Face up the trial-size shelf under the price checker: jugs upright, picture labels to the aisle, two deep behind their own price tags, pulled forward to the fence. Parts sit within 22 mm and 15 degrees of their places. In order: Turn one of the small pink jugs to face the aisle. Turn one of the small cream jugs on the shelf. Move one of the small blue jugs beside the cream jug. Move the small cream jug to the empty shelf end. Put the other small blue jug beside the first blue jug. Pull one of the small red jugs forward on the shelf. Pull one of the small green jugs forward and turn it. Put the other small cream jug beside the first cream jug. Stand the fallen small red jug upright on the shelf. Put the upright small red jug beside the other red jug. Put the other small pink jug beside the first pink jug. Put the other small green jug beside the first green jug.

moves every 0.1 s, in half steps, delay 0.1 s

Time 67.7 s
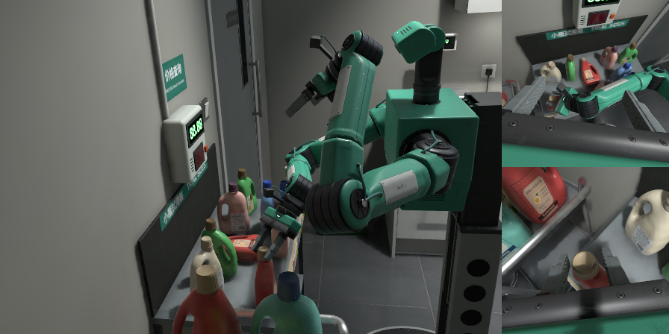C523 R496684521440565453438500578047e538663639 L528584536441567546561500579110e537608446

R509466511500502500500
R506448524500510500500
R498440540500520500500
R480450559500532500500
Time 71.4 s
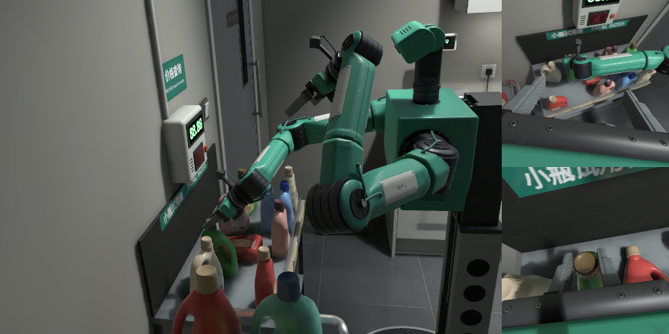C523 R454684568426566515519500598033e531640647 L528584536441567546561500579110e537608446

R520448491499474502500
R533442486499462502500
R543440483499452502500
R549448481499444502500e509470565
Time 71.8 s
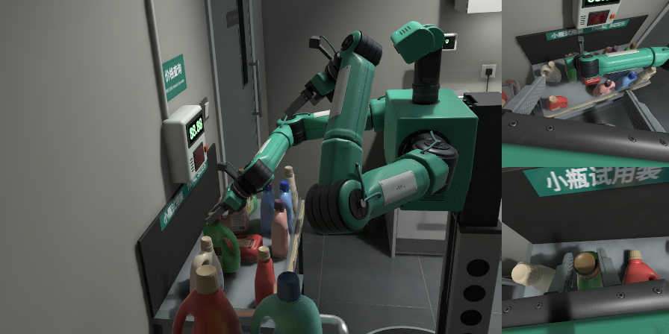C523 R459675566425566498497500600033e532635658 L528584536441567546561500579110e537608446

R554454480500442503500e511472564
R558460481500440503500e514478561
R564470480499440502500e517486558
R568480481499442502500e518486557
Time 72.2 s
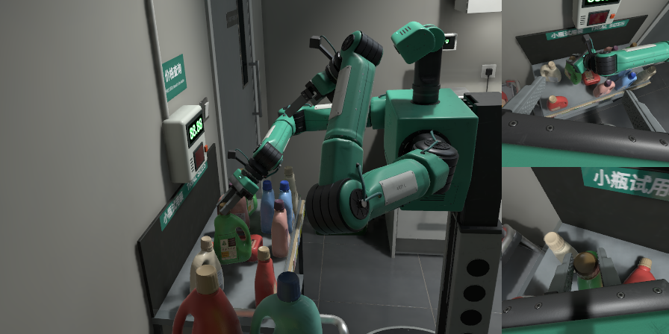C523 R470667562432566468457500590033e535630671 L528584536441567546561500579110e537608446

R572492485499442502500e517488548
R573500488499442502500e517490543
R571508489499440502500e516488540
R570516491499440502500e514490533
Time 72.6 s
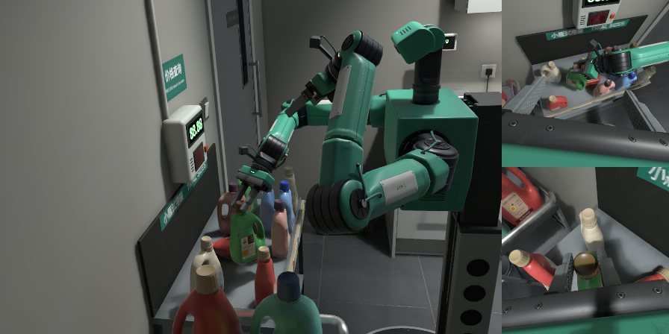C523 R482667559448566446428500569033e538628678 L528584536441567546561500579110e537608446

R567520491499442502500e510496522
R564524489500442503500e507506514
R556526489499448502500e503522503
R550530493499454502500
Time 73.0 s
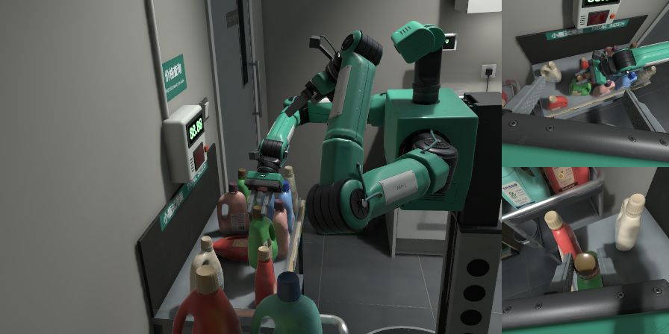C523 R497673556478566428404500529033e540629684 L528584536441567546561500579110e537608446

R541532495499464502500
R530534499499474502500
R518530500
R509526502500496500500
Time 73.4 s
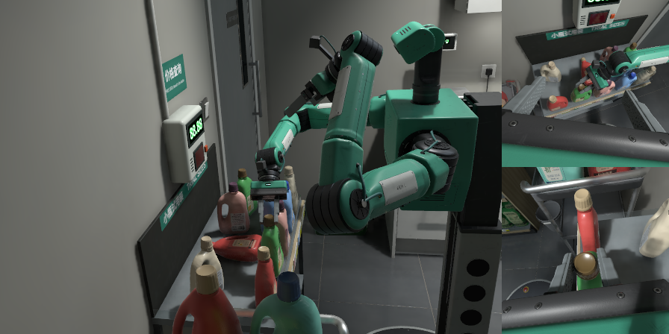C523 R504680555494566425400500508033e541636683 L528584536441567546561500579110e537608446

R504512501
hold
R503496503
hold
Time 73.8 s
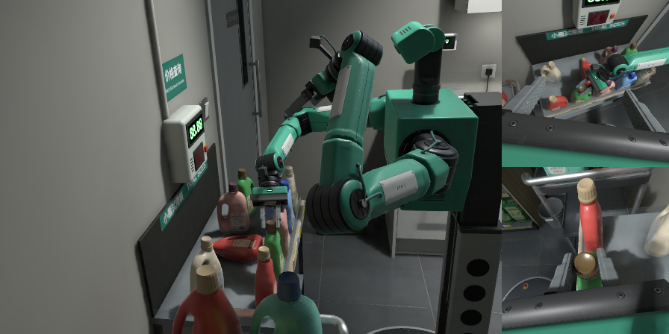C523 R505684554496566425400500506033e541639683 L528584536441567546561500579110e537608446

R503498503500500500514
hold
hold
hold
R502496504
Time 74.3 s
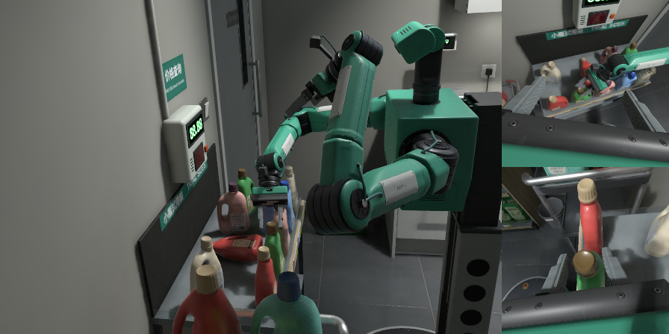C523 R505684555496566425400500506047e541639683 L528584536441567546561500579110e537608446

R502476510
R498454514
R476438514502504501500
R445438506504508498500
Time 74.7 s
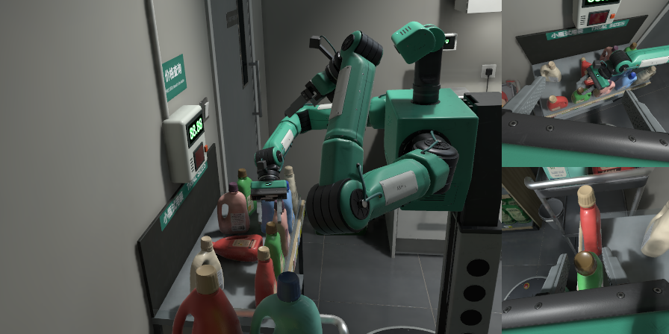C523 R503676557495566425400500507047e541634685 L528584536441567546561500579110e537608446

R410454492507512498500e475464455
R389476480510516498521
R380490475511516499500
R387498476508516499500
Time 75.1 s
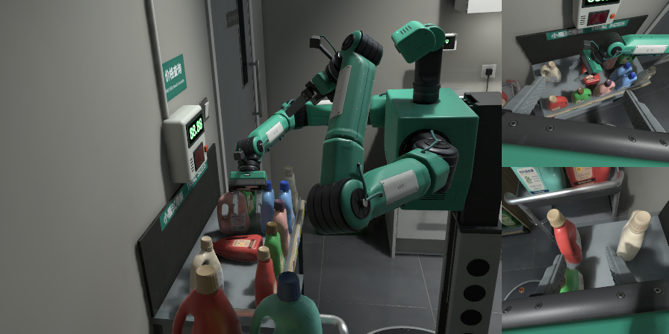C523 R481670553489571431401501517068e535628672 L528584536441567545561500579110e538608446

R402502480508516499500
R418504486507514501500
R437506489506510499500
R454506493504508501500
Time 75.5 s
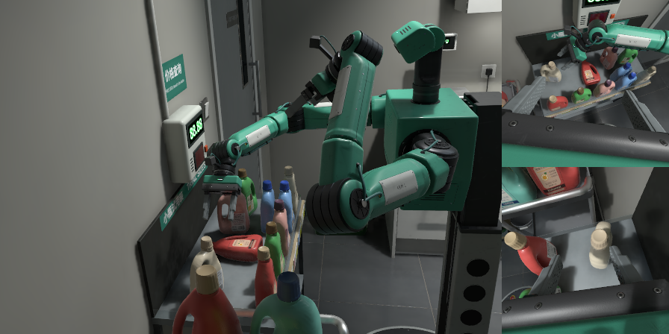C523 R463671550484575435403501525068e531628658 L528584536441567545561500579110e537608446

R477504496
R494500501502504501500
hold
hold
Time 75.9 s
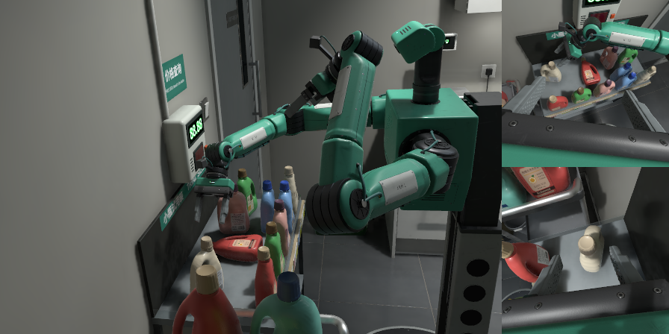C523 R459672549482576437404500528068e531627655 L528584536441567546561500579110e537608446

R496518489
R491540474500500500490
R489554460
R489550460
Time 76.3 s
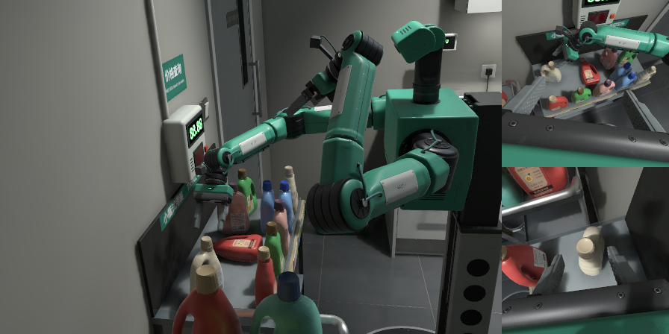C523 R458677545482576437404500528058e530630651 L528584536441567545561500579110e537608446

R493540468
R497526479
R499512492
hold
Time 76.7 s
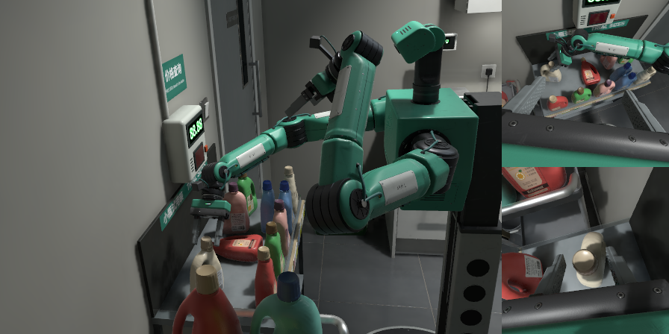C523 R456685539482576437404500528058e530635642 L528584536441567546561500579110e537608446

hold
R504496501499500502460
R504496501499500502460
R503498503500500500460
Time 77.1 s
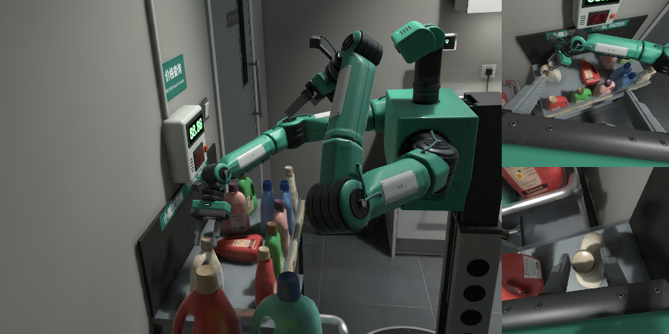C523 R456685539481575437404500528033e530636642 L528584536441567546561500579110e537608446

R503498503500500500490
R503498503500500500490
R503498503500500500490
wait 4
R505480504501502498500
R509462508501504498500
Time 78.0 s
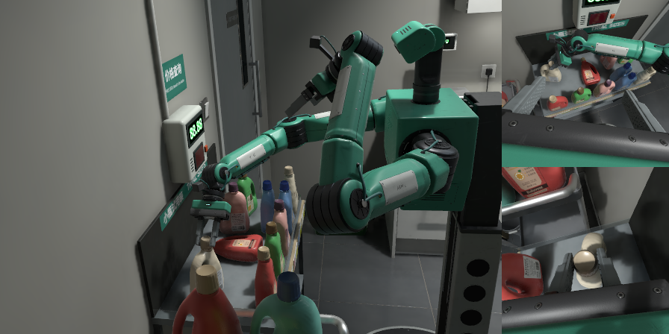C523 R456685539481575437404499528033e530635642 L528584536441567546561500579110e537608446

R517432514500512500500
R527412527499522502500
R538402542499530502500
R546402551497536500500
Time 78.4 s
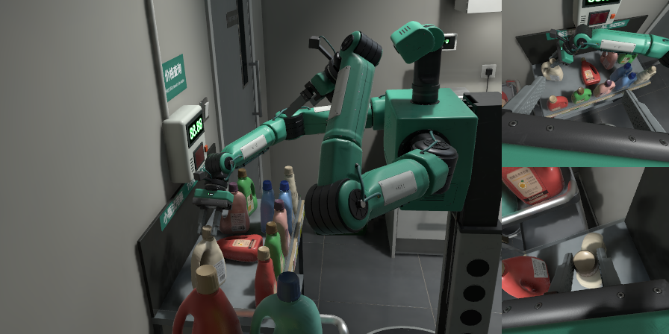C523 R459672543475576440408500539033e530621653 L528584536441567546561500579110e537608446

R548410555497540500500
R548412558500544500500
R550418562500544500500
R550422565500544500500
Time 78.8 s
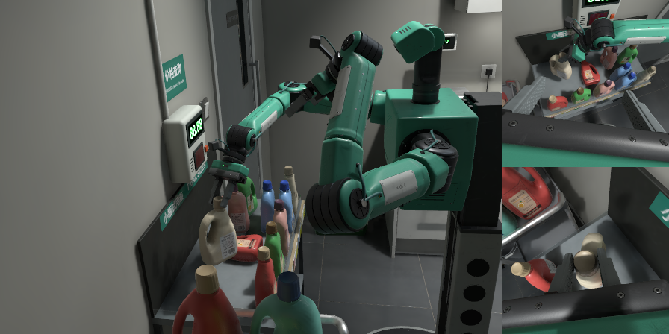C523 R468655554458576450424500565033e535600666 L528584536441567546561500579110e537608446

R549430572500546500500e538418542
R548432577499546502500e541424542
R547438584499546502500e542436543
R546444588500546500500e542448543
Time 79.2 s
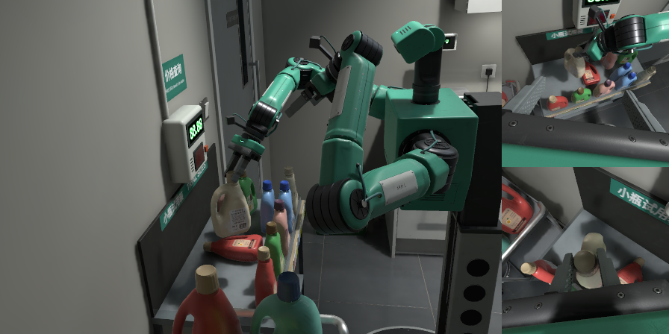C523 R478642569444576466448500585033e544584675 L528584536441567546561500579110e537608446

R543452596500546500500e544456544
R539460600499544502500e546462548
R535468608500542503500e546470551
R534474612502542501500e546478554
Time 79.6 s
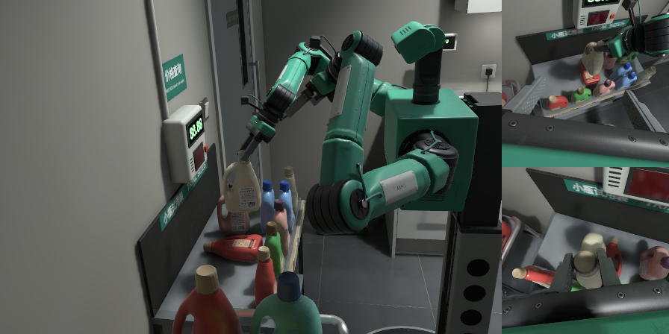C523 R485634586437576483474500597033e551577683 L528584536441567546561500579110e537608446

R533482613500540500500e546486554
R532486615499540502500e548492555
R533488616500540503500e549496554
R533490616502540501500e549498551
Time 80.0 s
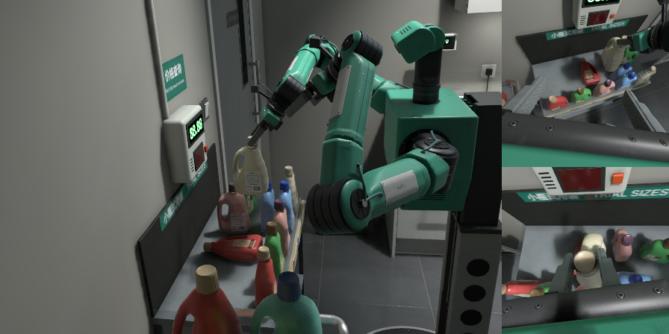C523 R493630612434575504506501600033e564573697 L528584536441567546561500579110e538608446

R534492615500540500500e548500548
R533494613500542500500e547502547
R533498611500544500500e543506542
R532502608500546500500e539508535
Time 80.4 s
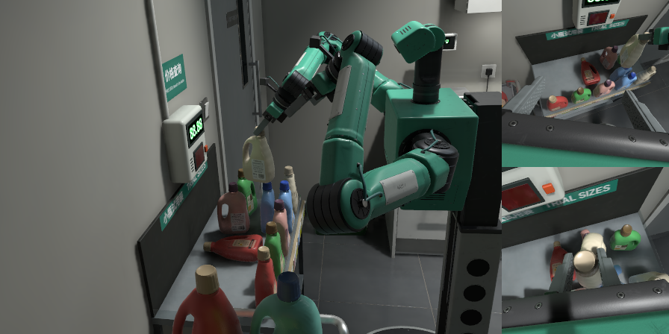C523 R499630632438576520531500595033e572572705 L528584536441567546561500579110e538608446

R529510602500550500500e528512529
R524520596501550498500e516514521
R519534586501552498500e501516511
R514546577501554498500e487520503
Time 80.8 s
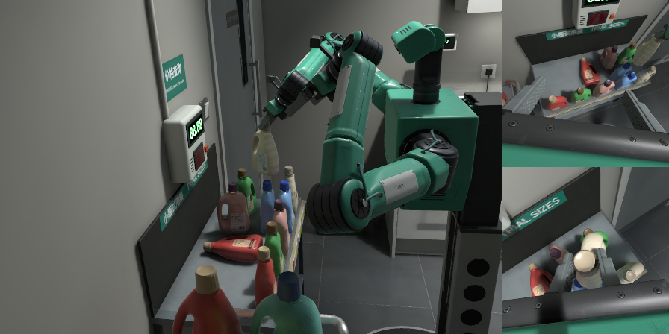C523 R504633653448576540561501579033e579574711 L528584536441567546561500579110e537608446

R507560563501556498500e471524494
R502570551501554498500e459530487
R501582540501552498500e450536482
R503590528501548498500e446544481
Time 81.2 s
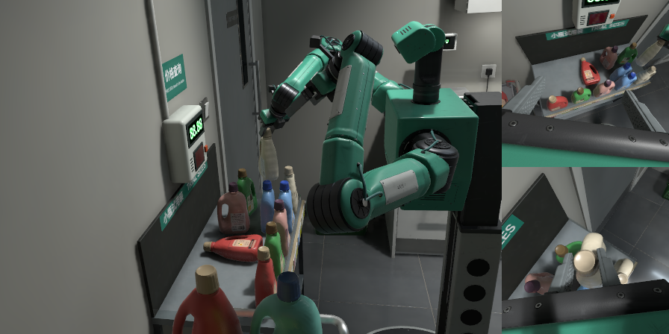C523 R505647668470576558589500546033e572581710 L528584536441567545561500579110e537608446

R507598519501542498500e445548478
R512602510500536500500e450550479
R517596504500526500500
R523584498501518498500
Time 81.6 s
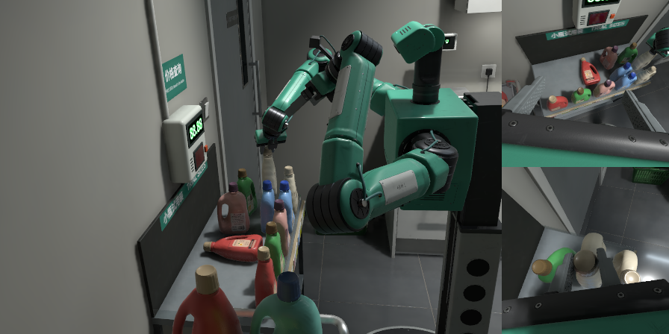C523 R506666672486576564598500521033e564589708 L528584536441567545561500579110e537608446

R525566495501510498500
R521550494501506498500
R514536496
R507524498
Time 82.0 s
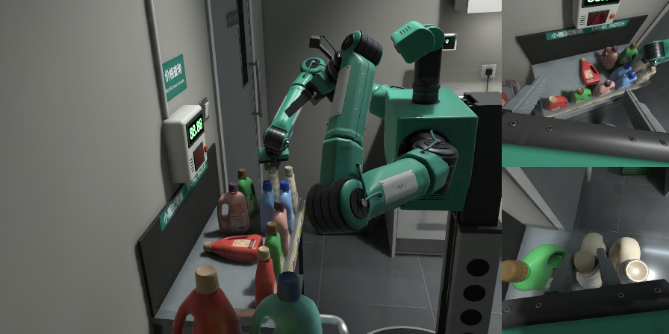C523 R510683671492576565599500512033e559599706 L528584536441567545561500579110e537608446

R506514499
hold
hold
hold
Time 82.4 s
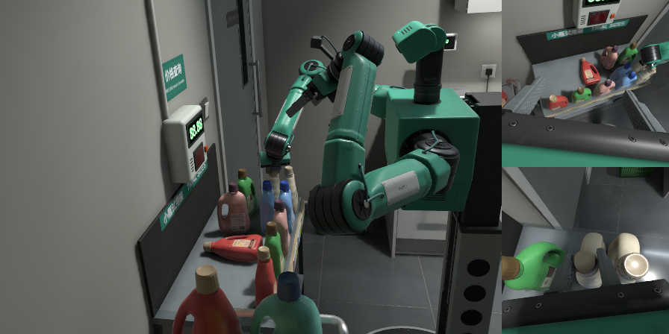C523 R511684670492574566599500512033e557599705 L529584535441567546561500579110e538608446

R502498504500500500500
hold
hold
hold
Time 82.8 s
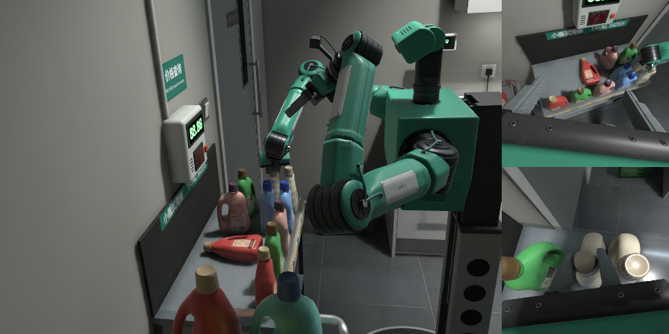C523 R510684671492574567599500512033e557599705 L528584536441567546561500579110e537608446

hold
R503498500
hold
R503496500500500500500
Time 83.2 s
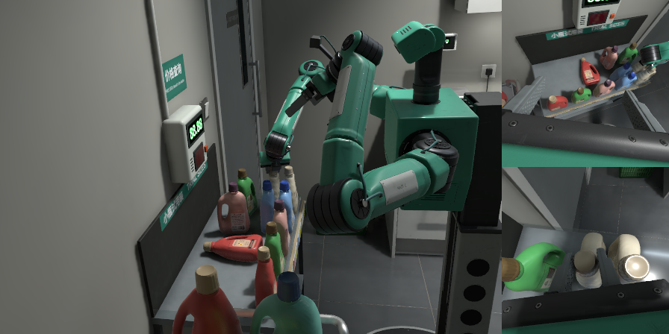C523 R511684671492574567599500512033e557599705 L528584536441567546561500579110e537608446

hold
hold
hold
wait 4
R503498500500500500514
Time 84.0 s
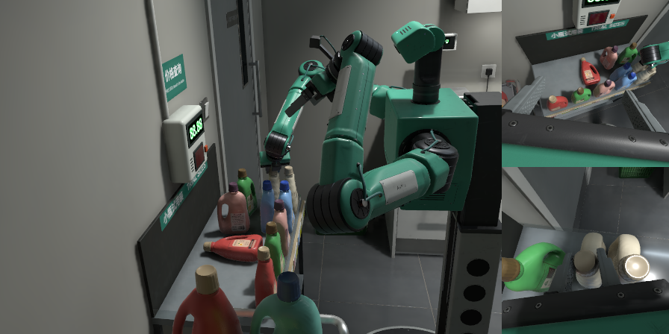C523 R511684671492574567599500512033e557599705 L528584536441567545561500579110e537608446

hold
hold
hold
R503498500
R503486497496500499500
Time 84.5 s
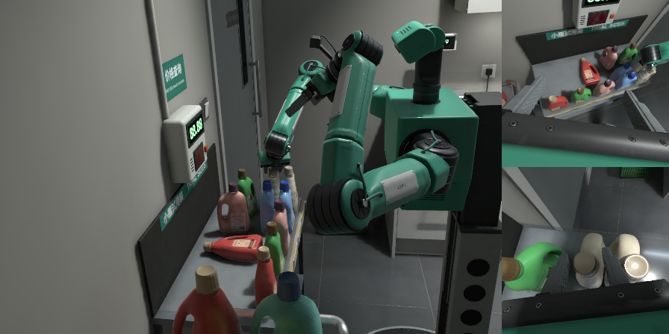C523 R511684671492574567599500512047e557599705 L528584536441567546561500579110e537608446

R502470491496498499500
R490458471497486497500
R477456450499472494500
R460470430502462491500
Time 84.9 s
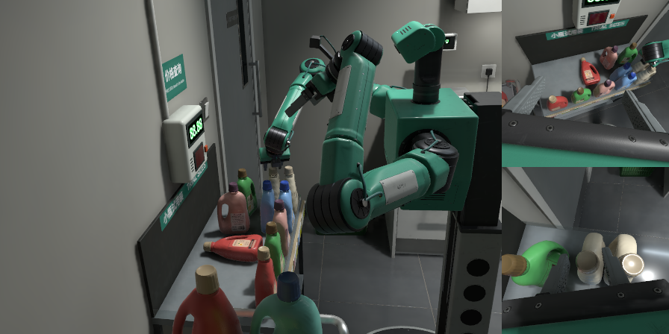C523 R510679668490576565599499516047e558596705 L528584536441567545561500579110e537608446

R448490422503454490521e456488440
R441504414503452487500e453494435
R440508413503454487500e452502429
R439514407505456488500
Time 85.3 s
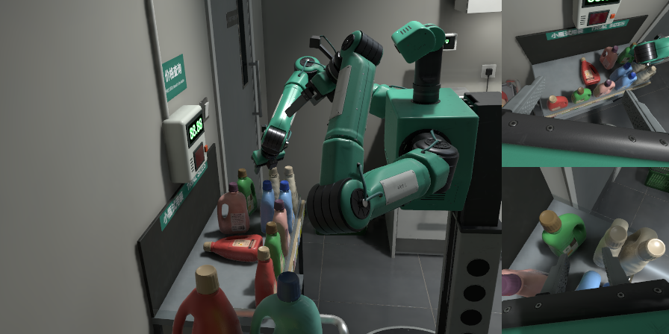C523 R498676650476576561587490548047e548593690 L528584536441567545561500579110e537608446

R440520406505460491500
R443530406505462491500
R442540407505462491500
R442550410505462491500e461534418
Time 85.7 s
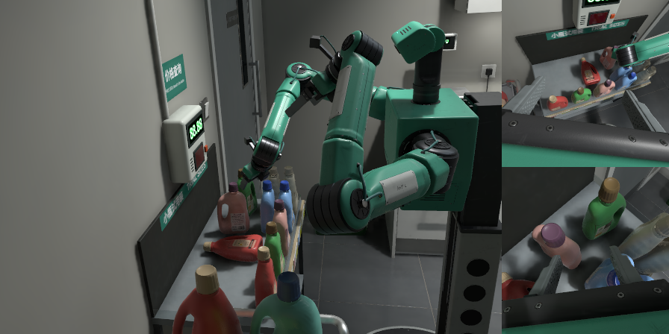C523 R485681630465576555569480570068e538599673 L528584536441567545561500579110e537608446

R444552414504462493500
R444554414505462494500
R443556416505464494500
R443556418505466494500
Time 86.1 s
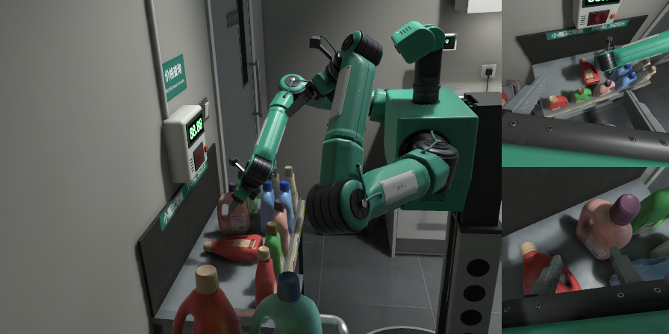C523 R473692611456576548547473584068e532607657 L528584536441567545561500579110e537608446

R447554427505468494500
R453550435505472497500
R461542449504478498500
R471536463501486498500
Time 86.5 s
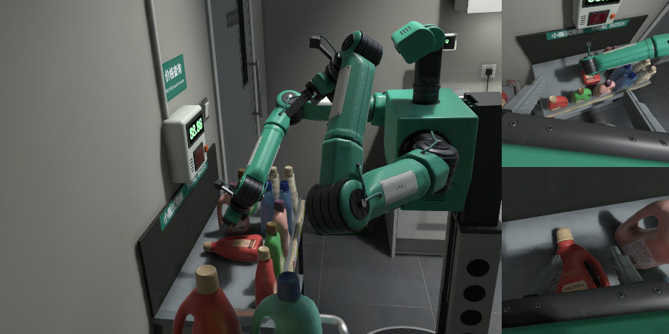C523 R463702597451576543529468590068e530615646 L528584536441567545561500579110e537608446

R480528478501492498500
R492516491500496500500
R498504499
hold
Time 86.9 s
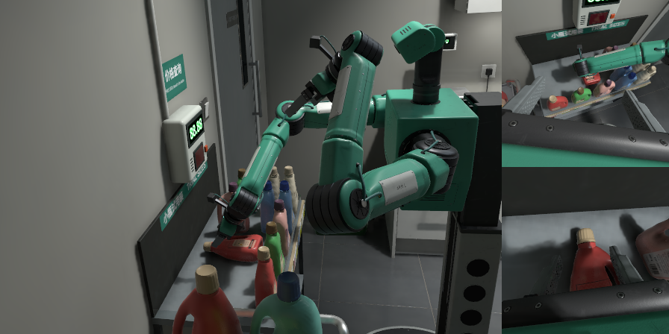C523 R458708591449576540521466592068e529621639 L528584536441567546561500579110e537608446

hold
R495504506
R488510511
R484512513
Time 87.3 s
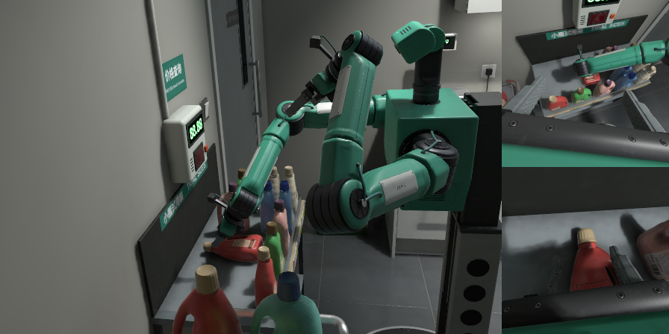C523 R457709591449576540521466592068e529621639 L528584536441567546561500579110e537608446

R484510513
R487512513
R487512513
R488514511
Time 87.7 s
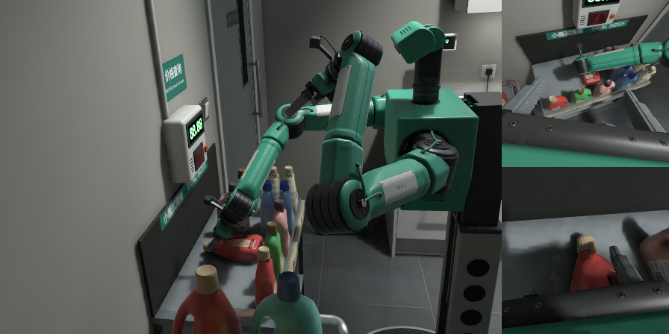C523 R454712594449576540521466592068e529624639 L528584536441567546561500579110e537608446

R488514511
R491514511
R490514512
R491516511
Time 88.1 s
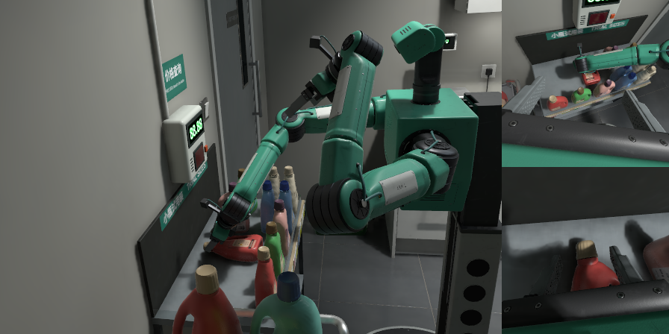C523 R451715596449576540521466592068e529627639 L528584536441567546561500579110e537608446

R491516511500500500497
R491516511
R490516512499500502497
R491514511
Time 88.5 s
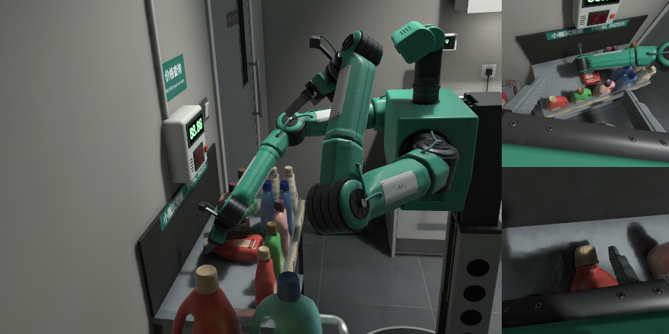C523 R448719598449576540521466592062e530632638 L528584536441567546561500579110e537608446

R491512511502500501497
R496508507
R500502503500500500497
hold
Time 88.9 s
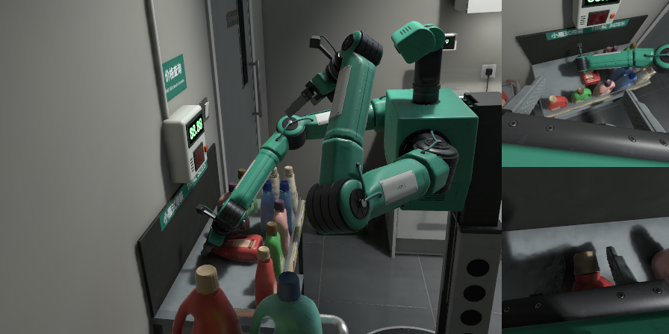C523 R446722599449576541521465591059e530634637 L528584536441567546561500579110e537608446

R503498503499500502497
R503498503
R503496503500500500497
hold
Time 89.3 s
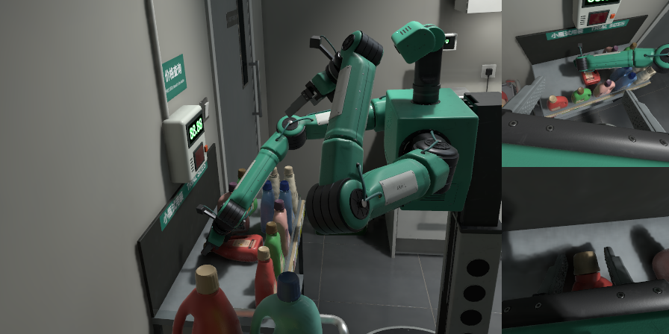C523 R446722599449576540521466592053e530634637 L528584536441567546561500579110e537608446

R503498500500500500497
hold
R503498503500500500497
hold
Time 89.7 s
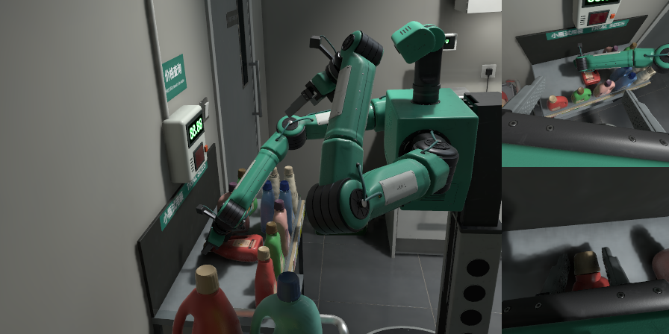C523 R446722599449576540521466592044e530634637 L528584536441567546561500579110e537608446

R503498503500500500497
hold
R502498501500500500497
hold
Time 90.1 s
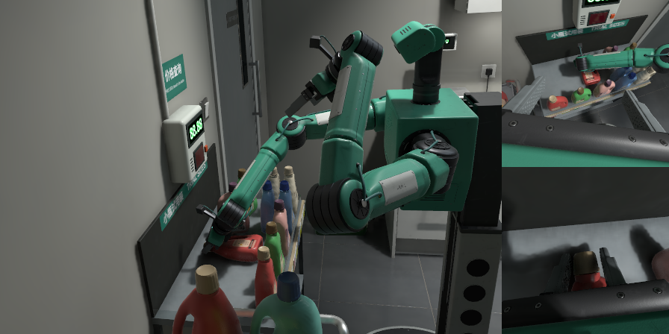C523 R446722599449576540521466592041e530634637 L528584536441567546561500579110e537608446

R503498500500500500497
hold
R503496503499500502497
R503496503
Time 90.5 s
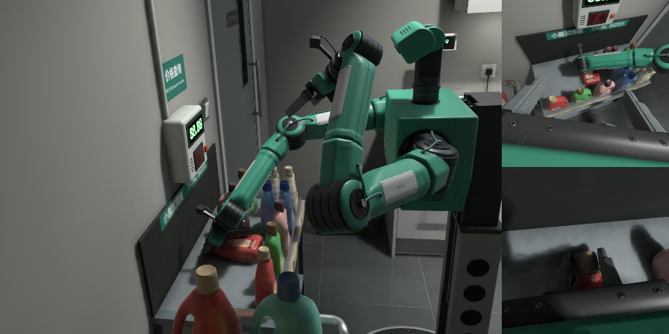C523 R446722599449576540521466591033e530634637 L528584536441567546561500579110e537608446

R503496503500500500497
hold
hold
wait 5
R500480503500502503500
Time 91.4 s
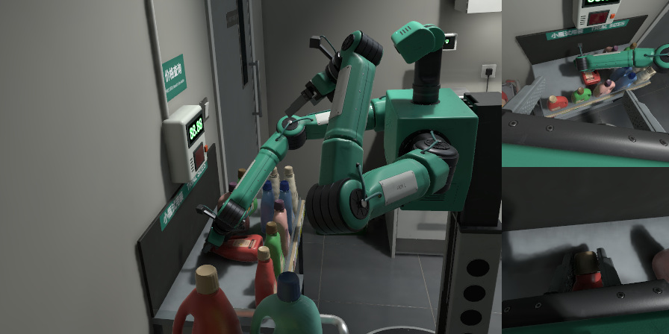C523 R446722599449576540521466592033e530634637 L528584536441567546561500579110e537608446

R500462503502506504500
R497438503501510506500
R502422501501514508500
R510406501500516513500
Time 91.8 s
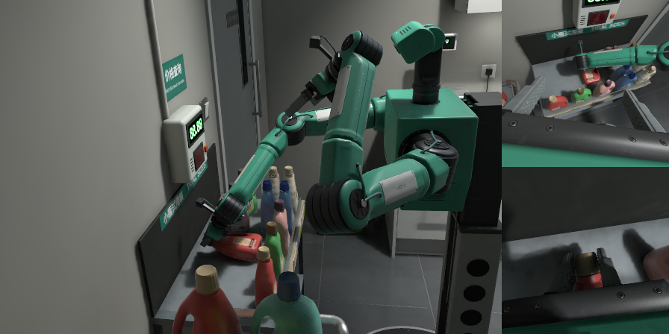C523 R446711600448574543529467590033e529627638 L528584536441567546561500579110e537608446

R524400496497518516500
R539402494494518516500
R553408490492518516500
R568424487490516515500
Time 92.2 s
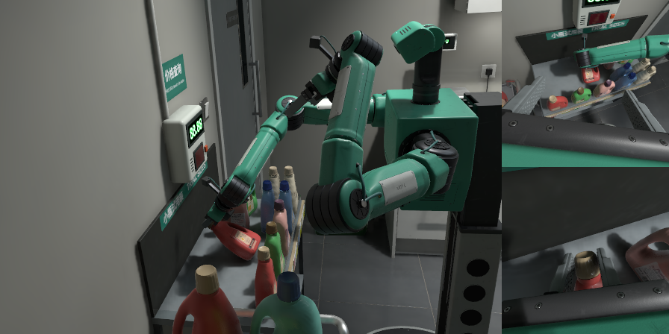C523 R453692598445570546543476587033e530614644 L528584536441567546561500579110e537608446

R579440483490514515500
R591454482491512514500
R596464479490510512500
R593478479490506512500
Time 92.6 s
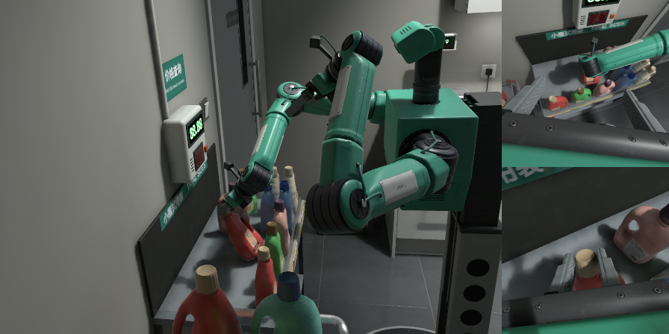C523 R470682594442567545552488585033e531605649 L528584536441567546561500579110e537608446

R588488482491504511500
R576496488492504509500e502492501
R562502492492504506500e500500500
R546506494495502503500e500502497
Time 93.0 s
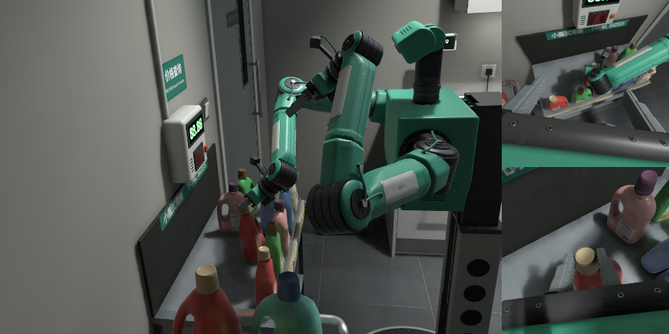C523 R484680590437565542554497584033e532603650 L528584536441567546561500579110e537608446

R531506497496502502500
R518506500
hold
hold
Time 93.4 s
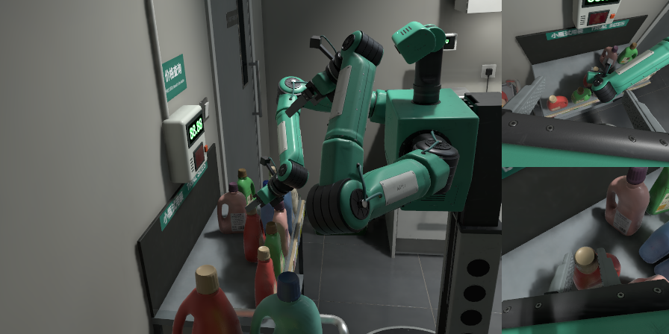C523 R489681589436565541555501584033e532602650 L528584536441567546561500579110e537608446

hold
R503496503500500500500
hold
hold
hold
